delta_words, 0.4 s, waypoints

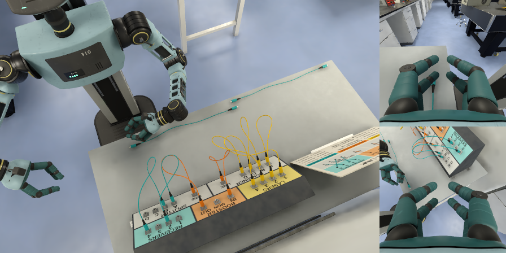R -430 777 152, 70 71 -10, -14 0 -99, 19, tips 19 -17 131, 19 18 131, -19 18 131, -19 -18 131. L -272 993 396, -89 33 -30, -32 0 95, 14, tips 19 15 131, 19 -15 131, -19 -15 131, -19 15 131. Base. Camera 1075, -3 92 39, 100 3 0

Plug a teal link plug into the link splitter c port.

R right 0 close 1m500500500r500500500 L right 12 down 35 near 26 ccw 1 open 1t500500500i500500500m500500500r500501500 B500500500
